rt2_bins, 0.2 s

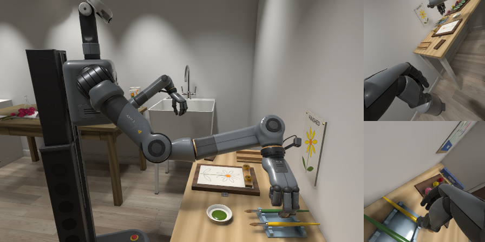R 567 -555 85, 0 1 -100, -25 -97 -1, 28, tips 17 25 124, 26 69 124, 6 69 124, -13 40 67. L 491 362 140, 0 -1 -100, -64 77 -1, 14, tips 16 -31 124, 25 -62 125, 6 -62 125, -14 -62 121. Base. Camera 176 -990 487, 23 93 -28, 97 -24 -2

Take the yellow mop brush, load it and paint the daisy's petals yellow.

0 131 129 110 128 127 128 180 128 128 128 128 128 128 128 128 128 128 128 128 128 128 128 128 128 128 218 128 128 128 128 128 128 128 128 128 128 128 128 128 128 128
